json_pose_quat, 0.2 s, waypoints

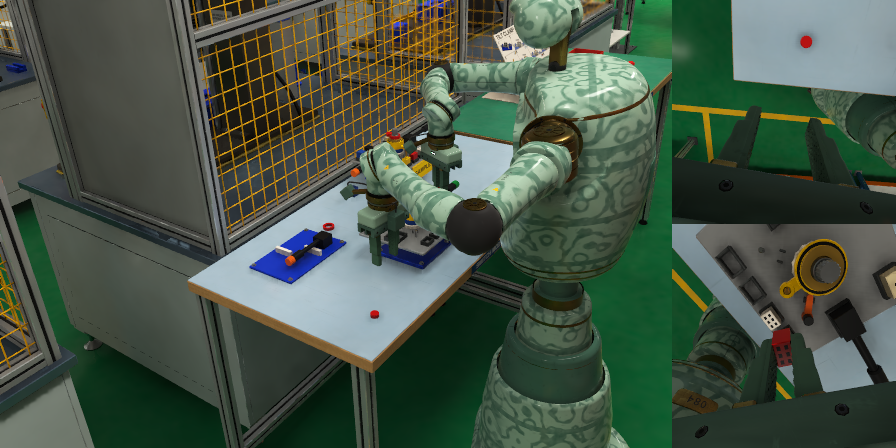R 309 -40 188, 0 0 -100, 73 -68 0, 15. L 369 330 210, 0 0 -100, -48 -88 0, 43. Base. Camera 60 1551 990, 28 -83 -49, -96 -28 -7
{"right": {"position": [0.309, -0.040, 0.188], "rotation": [0.001, -0.917, -0.398, -0.001], "gripper": 0.015}, "left": {"position": [0.369, 0.330, 0.210], "rotation": [0.000, 0.969, -0.245, 0.001], "gripper": 0.043}, "base": [0.000, 0.000, 0.000]}

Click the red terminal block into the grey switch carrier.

{"right": {"gripper": 0.000}, "left": {"position": [0.368, 0.329, 0.211]}, "base": [0.001, -0.019, 0.116]}
